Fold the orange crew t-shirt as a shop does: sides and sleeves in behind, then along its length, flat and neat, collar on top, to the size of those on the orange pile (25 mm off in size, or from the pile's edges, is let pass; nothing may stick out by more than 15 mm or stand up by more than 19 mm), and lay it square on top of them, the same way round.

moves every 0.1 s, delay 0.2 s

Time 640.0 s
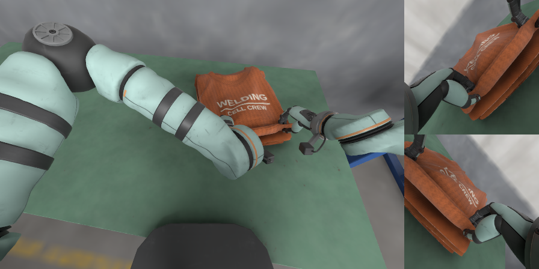C558 R562598316496598517480483596006t514532603i518551605m503551605e625522253 L515598308500598517503517402005t514468603i518451605m504450605e450533301 E500545

R500500496499500499500t500498500i500499500m500501500 L500500495t499500500i499501499m499500500
R500500496498500499500t499491501i500505500m500505500 L499500495499500500500t499508501i499495500m500495501
R500500495t499493501i500504500m500503500e498496502 L499500496498500500500t499506500i500497500m500498500
R500499496499500500500t499490501i500507501m500506501 L500500496t499510500i500492500m500493500
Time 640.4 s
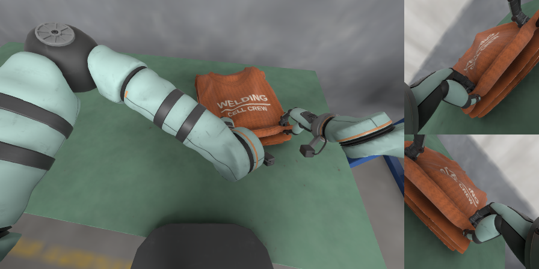C558 R563598315497599517480483596010t513530604i518552605m503552605e625522252 L515598307500599517503517401008t514470604i518450605m503449605e451533301 E500545

R499499497499500500500t500494501i500505501 L499499496499500500500t499505500i500496500m500497500
R500499496498500500500t500494500i500508500m501507500 L499499496499500500500t500506500i500491500m500492500
R500499496t500499500i500505500m501504500 L499499496499500500500t500502500i500494500m500495500
R500499497499500499500t500497500i500508500m501507500 L499499496499500500500t500505500i500492500m500492500
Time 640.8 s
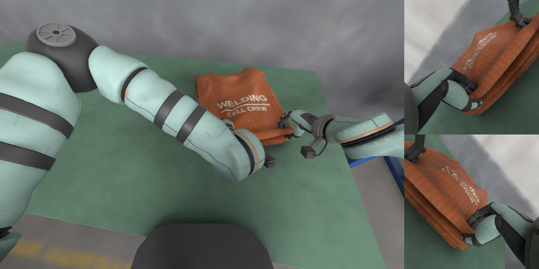C558 R563599314497599515480485597026t512520605i518558606m503558605e625521252 L515598306499599515503515401023t512478604i518443605m504443605e451533302 E500545

R499499497499500499500i500505500 L499499496499500500500t500503500
R499499497499500500500t500495500i500507499m500507500 L499499497499500500500t500505500i500493500m500492500
R500499497499500500500t500497500i500504499 L499499497499500500500i500494500
Rt500495500i500505500m499506500 L499499497498500500500t500505500i500493500m500493500
